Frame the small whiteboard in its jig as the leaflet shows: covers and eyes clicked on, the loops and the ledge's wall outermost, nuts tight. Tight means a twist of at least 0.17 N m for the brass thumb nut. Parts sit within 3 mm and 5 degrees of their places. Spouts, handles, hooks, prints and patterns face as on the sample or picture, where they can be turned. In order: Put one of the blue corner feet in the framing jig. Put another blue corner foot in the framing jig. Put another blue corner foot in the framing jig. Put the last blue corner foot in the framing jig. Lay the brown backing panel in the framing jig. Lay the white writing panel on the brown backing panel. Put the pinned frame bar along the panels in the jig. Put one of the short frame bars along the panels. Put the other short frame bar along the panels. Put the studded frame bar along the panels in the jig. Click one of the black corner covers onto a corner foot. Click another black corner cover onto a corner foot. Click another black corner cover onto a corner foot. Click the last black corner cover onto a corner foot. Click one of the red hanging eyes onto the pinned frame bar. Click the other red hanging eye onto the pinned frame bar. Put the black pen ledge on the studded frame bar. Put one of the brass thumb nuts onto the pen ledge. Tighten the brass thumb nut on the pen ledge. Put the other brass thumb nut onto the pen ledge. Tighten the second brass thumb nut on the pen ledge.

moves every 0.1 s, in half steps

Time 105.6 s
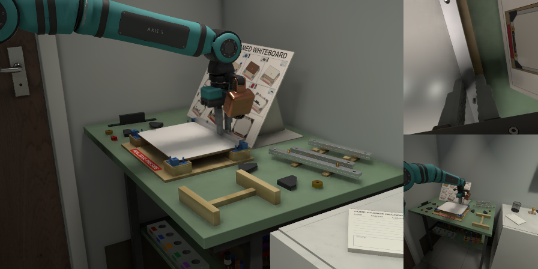C518 R511597559500600500589500545014

R497472501
R497468501500496500500
R497470501500486500500
R496474500500472500500
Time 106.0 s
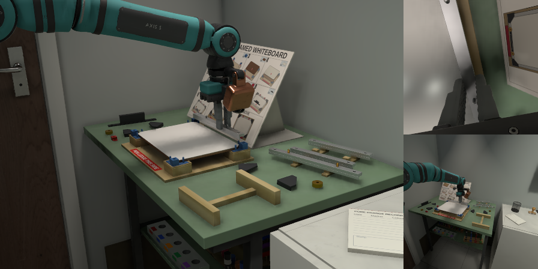C518 R511594559501600500588499547014

R496478500500462500500
R493480500500454500500
R492482502500450500500
R489484502500448500500
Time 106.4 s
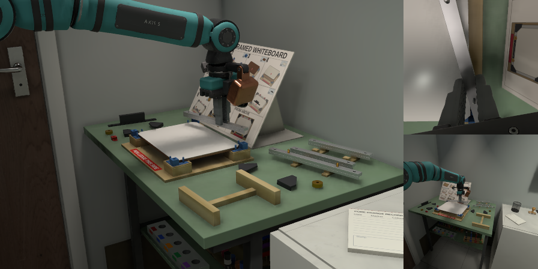C518 R510590560500600500575500566014

R486484501500448500500
R483486500500448500500
R480486501500446500500
R480486503500446500500
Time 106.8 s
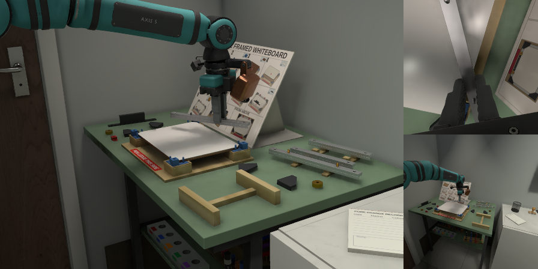C518 R508588560500600500554500584014

R479488504500446500500
R479490503502446499500
R477492504502446499500
R478492504502446499500
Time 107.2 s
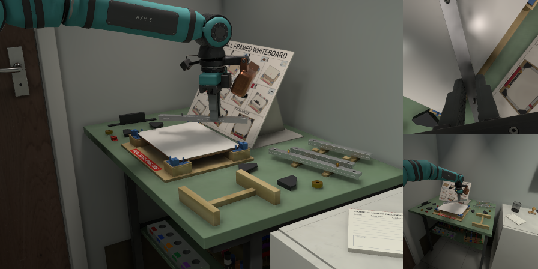C518 R505587560501600501528499596014

R477492507500446500500
R479492507500446500500
R479494507500446500500
R480494505500448500500
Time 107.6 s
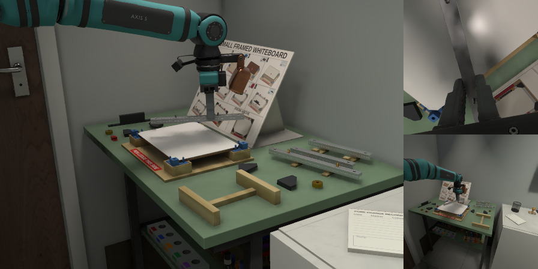C518 R502586561500600501499499600014

R482496508500448500500
R483496509500446500500
R484496510500446500500
R488496510500446500500
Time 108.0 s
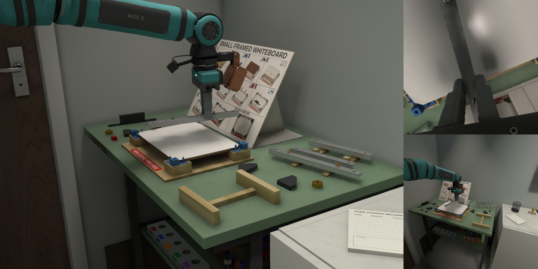C518 R500586563500600501471499596014

R489496509500446500500
R491498512500446500500
R493498515500446500500
R496498516500446500500
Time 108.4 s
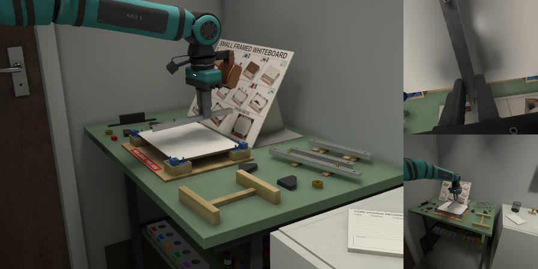C518 R498586564500600501445500584014

R497498515500448500500
R499498517500448500500
R501500517500448500500
R503500517500446500500
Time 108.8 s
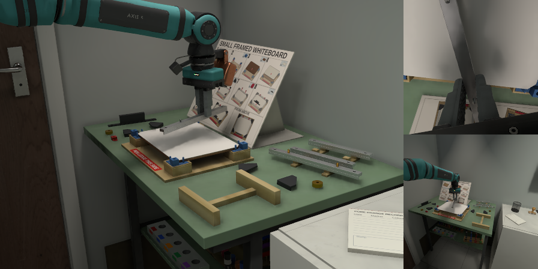C518 R498586567500600500424500565014

R504500517500446500500
R504500519500446500500
R506500520500446500500
R506502520500446500500
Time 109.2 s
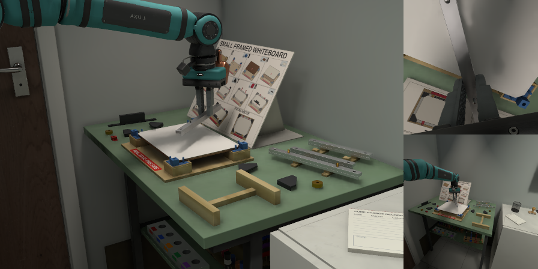C518 R499587570500600500409500540014

R506502519500446500500
R506504517500446500500
R507506517500446500500
R505506515500446500500
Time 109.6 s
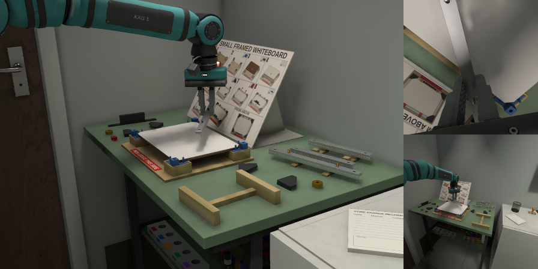C518 R500588573500600500401500513014

R506508515500446500500
R505508514500448500500
R504508510500448500500
R503508508500448500500
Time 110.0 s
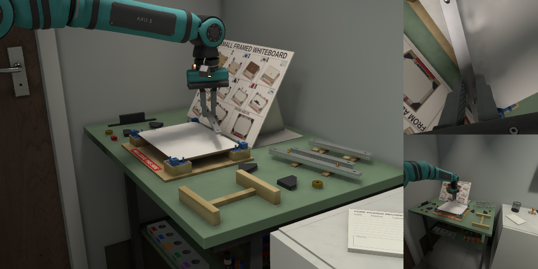C518 R501589575500600500401500488014

R501510504500450500500
R501512504500456500500
R499514502500464500500
R499514502500474500500
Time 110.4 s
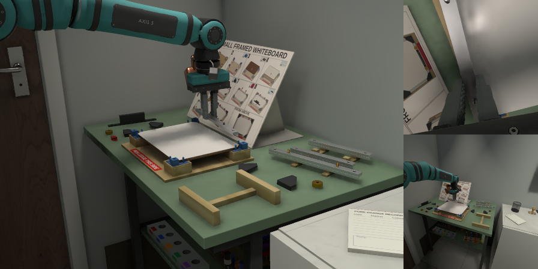C518 R502591576500600500408500461014

R498510499500484500500
R498506499
R498502499500496500500
hold
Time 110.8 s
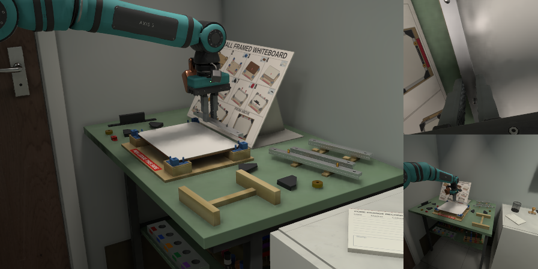C518 R502593576500600500411500454014

hold
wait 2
R498502499
R498506499
R499510497499500497500
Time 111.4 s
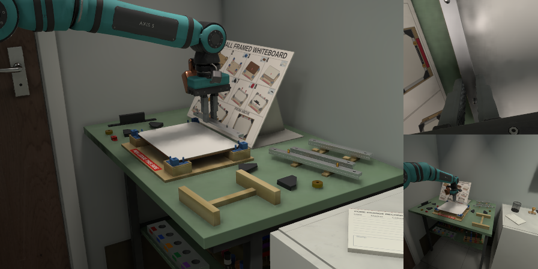C518 R502594576500600500411499454014

R499510497
R498510499
R498510499
R498512499
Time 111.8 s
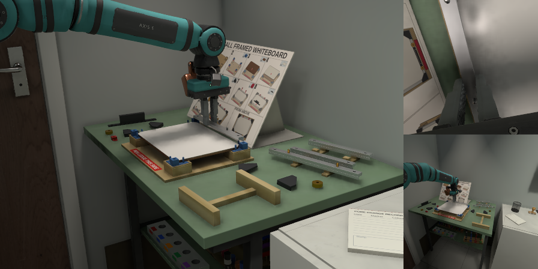C518 R502595576501600499411500454014

R498512499
R498512499
R498512499
hold
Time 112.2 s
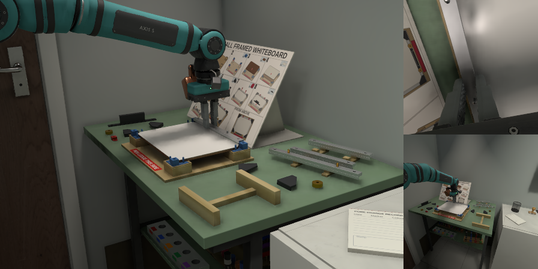C518 R502598576501600499411500454014

hold
hold
hold
R498498499500500500510
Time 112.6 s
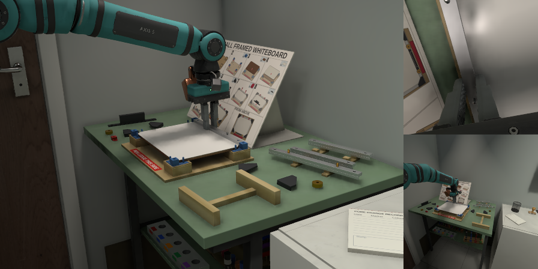C518 R502599576501600499411500454014

R498498499500500500508
hold
hold
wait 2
R500480500
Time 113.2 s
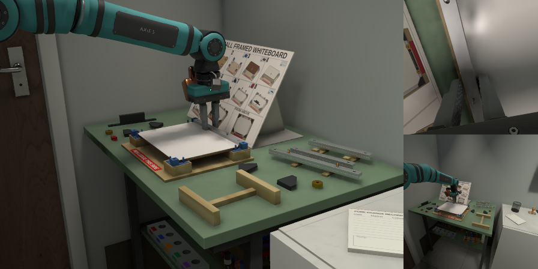C518 R502599576501600499411500454022

R502462496500498500500
R514446487500496500503
R527438474500492500500
R553442451500490500500
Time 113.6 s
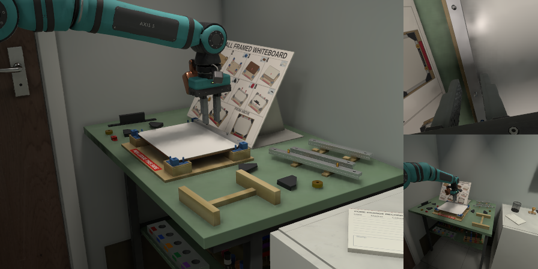C518 R504593575501600499412500452025

R575448433500486500500
R593458419500484500500
R603466410500484500500
R607474406500484500500
